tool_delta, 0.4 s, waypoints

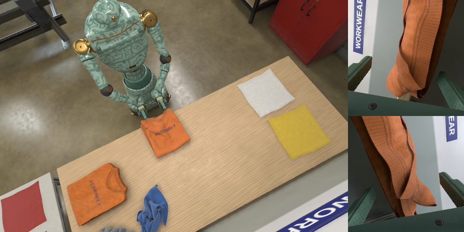R -330 1393 497, 43 -21 -88, -9 -98 20, 107. L -188 1395 569, 43 -21 -88, 9 98 -19, 110. Base. Camera 2189, -9 93 36, 100 9 0

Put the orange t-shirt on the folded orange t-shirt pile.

R500508502502500501495 L500492501500500500492 B500500500
